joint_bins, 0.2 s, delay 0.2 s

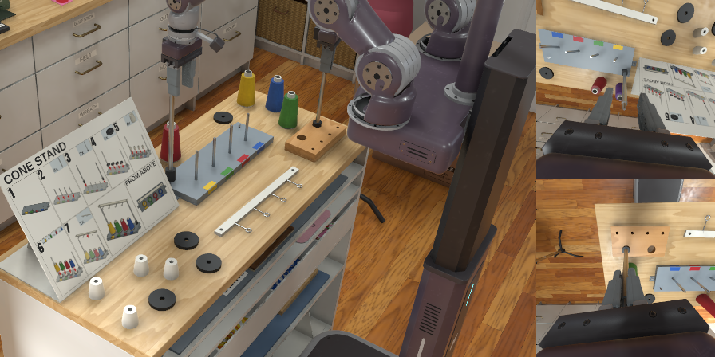R joints 16 25 46 90 0 18 -25, 399 -284 203, 1 0 -100, -16 99 0, 11. L joints 1 53 -1 82 0 46 -1, 555 194 289, 0 1 -100, 1 100 1, 44. Torso joints 968. Base. Camera -371 1495 1188, 37 -72 -59, -85 -51 9

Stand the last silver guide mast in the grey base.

128 124 127 131 128 131 128 0 128 128 128 128 128 128 128 120 128 128 128 128
